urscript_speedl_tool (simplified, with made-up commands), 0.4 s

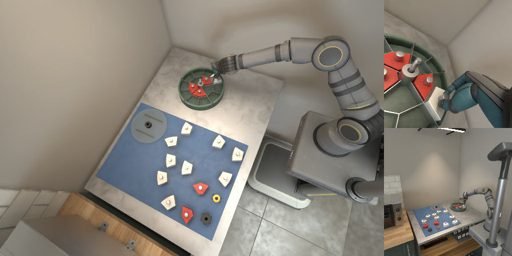R 40 784 585, 0 100 0, -36 0 93, 4, tips 13 28 105, 13 51 106, 5 37 55. Base. Camera 855, -10 93 36, 99 10 0

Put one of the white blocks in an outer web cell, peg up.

speedl(in_tool([0.001, 0.000, 0.023, 0.00, 0.00, 0.00]), a=5)
rq_move(255)
set_thumb([0.000, 0.000, 0.000])
set_index([0.000, 0.000, 0.000])
set_middle([0.000, 0.000, 0.000])
set_base([0.000, 0.000, 0.000])
